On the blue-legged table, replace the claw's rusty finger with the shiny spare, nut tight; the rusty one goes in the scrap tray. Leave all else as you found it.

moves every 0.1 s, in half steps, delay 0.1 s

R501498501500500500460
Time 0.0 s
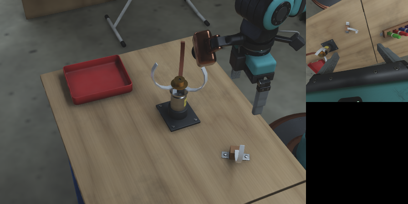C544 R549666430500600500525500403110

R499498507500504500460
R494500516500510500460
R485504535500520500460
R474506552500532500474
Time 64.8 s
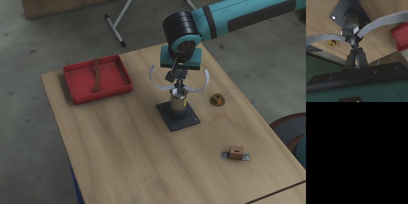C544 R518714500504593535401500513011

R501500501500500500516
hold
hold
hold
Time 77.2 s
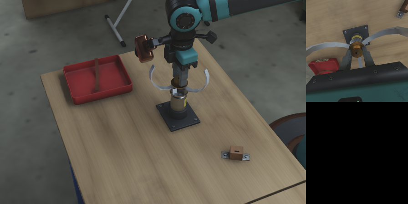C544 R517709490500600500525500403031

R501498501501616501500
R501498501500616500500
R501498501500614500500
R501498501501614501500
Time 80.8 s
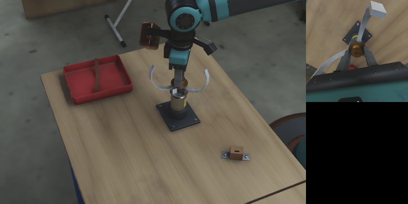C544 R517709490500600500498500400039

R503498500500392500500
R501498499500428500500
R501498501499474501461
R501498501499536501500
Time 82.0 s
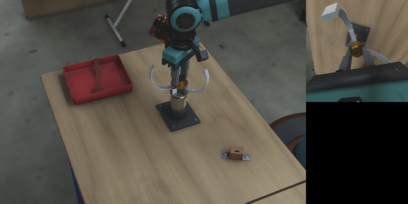C544 R517709490500600500424500435031

R503498500500526500510
R503498500500466500508
R503498500500420500500
R503498500500392500500
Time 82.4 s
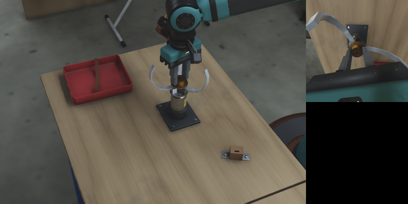C544 R517709490500600500430500429031

R503498500500384500500
R500498500500384500500
R500498500500386500500
R503498500500386500500
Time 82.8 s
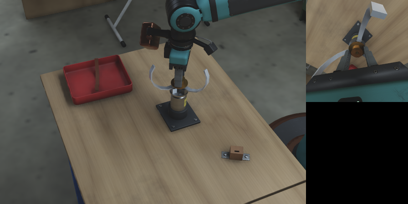C544 R517709490500600501498501400039

R503498500500394500500
R503498500499428501500
R501498501499474501461
R501498501500534500500
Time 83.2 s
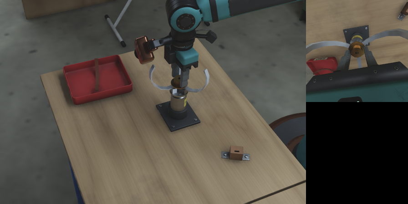C544 R517709490500600501546501411038

R501498501500582500500
R501498501500608500500
R501498501500614500500
R501498501500614500500
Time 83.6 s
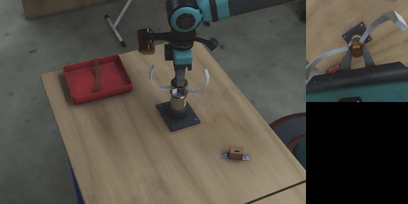C544 R517709490500600500488500401031

R501498501500614500500
R501498501499614501500
R501498501499608501500
R501498501500574500500
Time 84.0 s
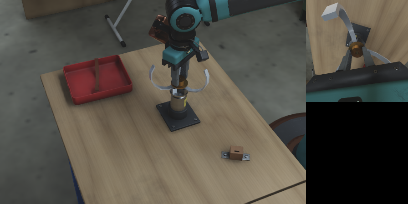C544 R517709490500600500430500429031

R501498501500526500510
R501498501500466500508
R503498500500420500500
R501498499500394500500
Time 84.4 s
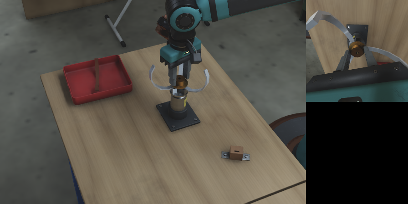C544 R517709490500600500430501428039

R501498499499386501500
R501498499499384501500
R503496500500386500500
R503496500500386500500
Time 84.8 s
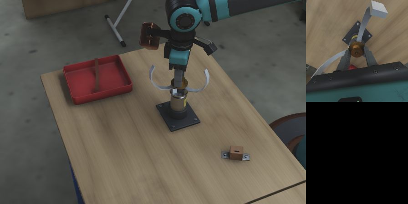C544 R517709490500600500498500400039

R501498501500394500500
R501498501499428501500
R501498501499474501461
R503498500500534500500
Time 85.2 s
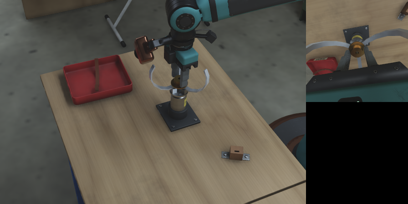C544 R517709490500600500546500411032

R501498501500580500500
R501498501500608500500
R501498501500614500500
R503498500500616500500
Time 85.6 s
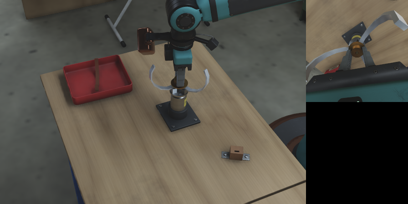C544 R517709490500600500497500400031

R503498500500614500500
R503498500500614500500
R503498500500606500500
R501498501500572500500
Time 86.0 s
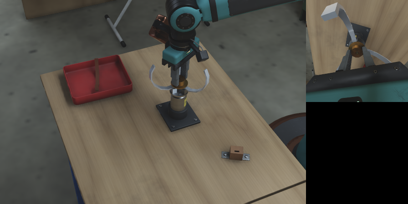C544 R517709490500600500429500429031

hold
R501498501500508500500
hold
hold
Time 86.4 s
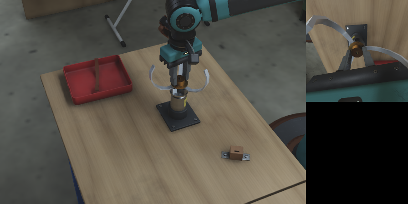C544 R517709490500600500415500447031

R503498500500458500510
R503498500500416500508
R503498500500390500500
R500498500500386500500
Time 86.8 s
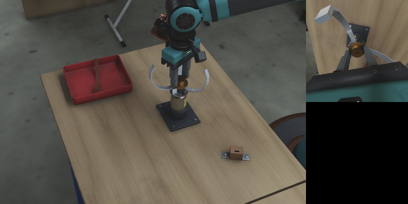C544 R517710490500600500437500422039

R500498500500386500500
R503498500499386501500
R503496500499386501500
R503496500499392501500
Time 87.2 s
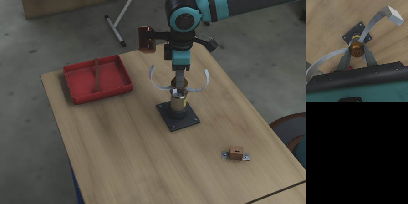C544 R517710490500600500507500400039

R501498501500428500500
R501498501500474500461
R503498500500534500500
R501498501500582500500
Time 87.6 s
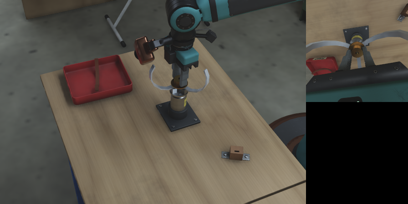C544 R517709490500600500540500408031

R501498501500608500500
R501498501500614500500
R501498501500614500500
R501498501501614501500
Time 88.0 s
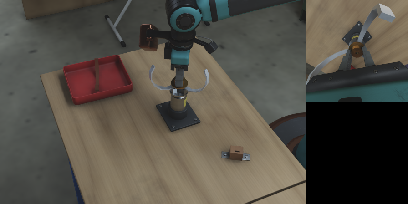C544 R517710490500600500478500402031

R501498501501614501500
R501498501500608500500
R501498501500572500500
R501498501500526500510
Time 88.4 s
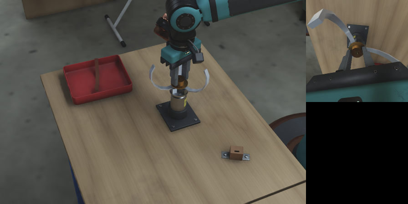C544 R517710490500600500419500441031

R501498501500466500508
R501498501500420500500
R501498499500392500500
R501496499500386500500
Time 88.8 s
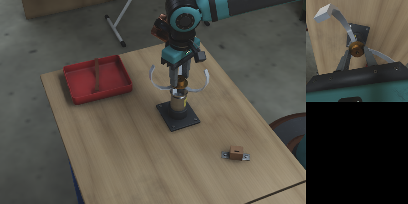C544 R517710490500600500437500422039

R503496500500386500500
R503498500499386501500
R503498500499386501500
R503498500500394500500
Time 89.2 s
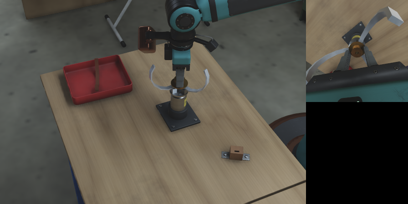C544 R517710490500600500508500400039

R501498501500428500500
R501498501500474500461
R501498501499534501500
R501498499499580501500
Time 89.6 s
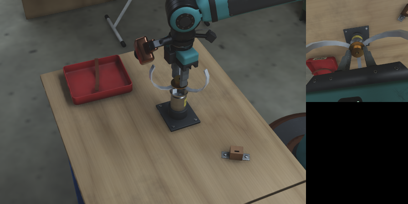C544 R517710490500600500544500410031

R500498500500608500500
R501498501500614500500
R501498501500616500500
R501498501500614500500
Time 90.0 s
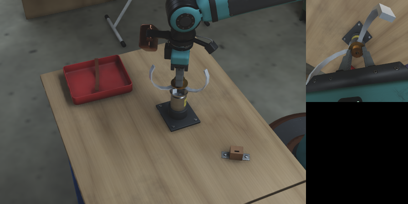C544 R517710490500600500479500402030

R501498501500614500500
R501498501500608500500
R501498501500572500500
R501498501500526500510
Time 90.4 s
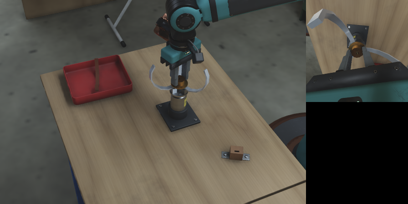C544 R517710490500600500419500441030

R501498501500466500509
R501498501500420500500
R501498499500392500500
R501498499501386501500
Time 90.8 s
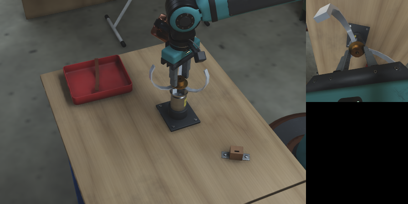C544 R517710490500600500445500417039

R503498500500386500500
R503496500500386500500
R503498500500386500500
R503498500499394501500
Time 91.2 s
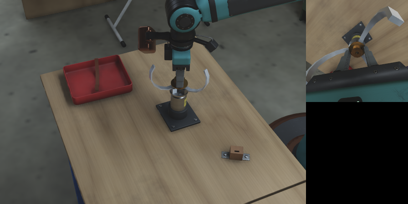C544 R517710490500600501507501400039

R501498501499428501500
R501496501500474500461
R501498501500534500500
R501498499500580500500
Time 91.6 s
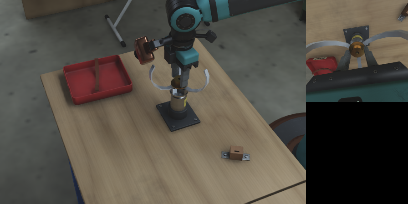C544 R517710490500600501544500410031

R501498501499608501500
R501498501500614500500
R501498501500616500500
R501498501500614500500
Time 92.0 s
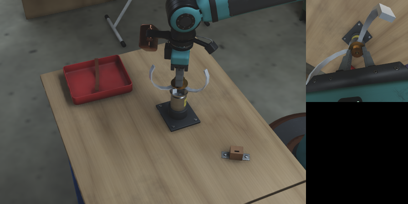C544 R517710490500600500479500402031

R501498501500614500500
R501498501500608500500
R501498501501572501500
R501498501501534501500
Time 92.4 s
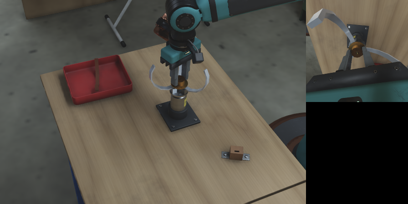C544 R517710490500600500419500441030

hold
hold
hold
R501498501500458500510
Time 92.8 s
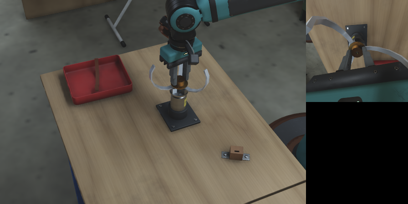C544 R517710490500600500415500447030

R501498501500416500508
R503498500500388500500
R503498500500384500500
R503498500499386501500
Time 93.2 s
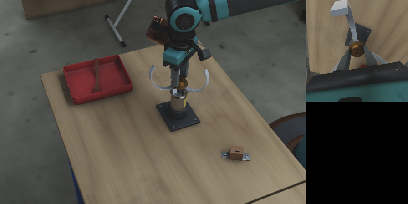C544 R517710490501600500462501408038

R500498500499386501500
R501498499500386500500
R503498500500392500500
R503498500500428500500
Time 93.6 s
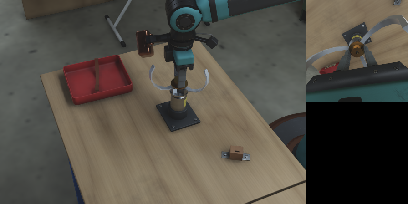C544 R517710490500600501526500403038

R501498501499474501461
R501498501499536501500
R503498500500582500500
R503498500500608500500
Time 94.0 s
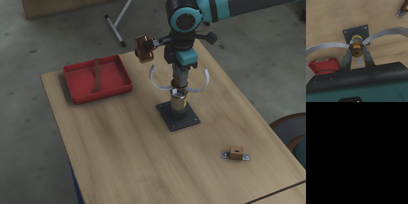C544 R517710490500600500525500403031

R503498500500614500500
R501498501500614500500
R501498501500614500500
R501498501500614500500
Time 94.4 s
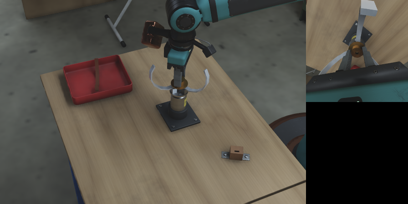C544 R517710490500600500460500408031

R503498500500608500500
R503498500500572500500
R503498500500526500510
R501498501500466500508
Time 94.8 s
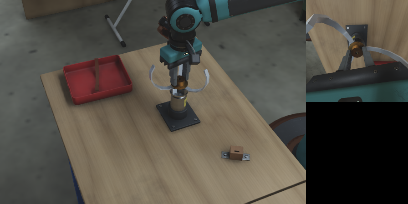C544 R517710490500600500416500446035

R501498501500420500500
R500498500500392500500
R501498499500386500500
R503498500500386500500
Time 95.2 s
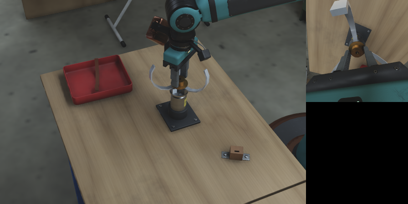C544 R517710490500600500453501412039

R503496500499386501500
R503496500499386501500
R503498500500392500500
R503498500500428500500
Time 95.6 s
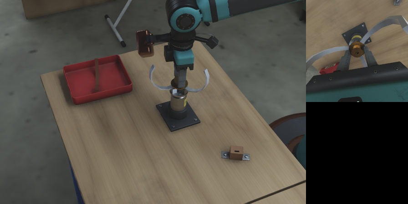C544 R517710490500600500526500403039

R501498501500474500461
R501498501499536501500
R501498501499582501500
R500498500500608500500
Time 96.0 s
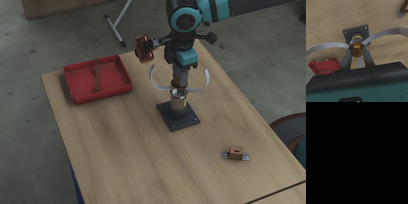C544 R517710490500600500533500406031

R501498501500614500500
R501498501500614500500
R501498501500614500500
R501498501500614500500
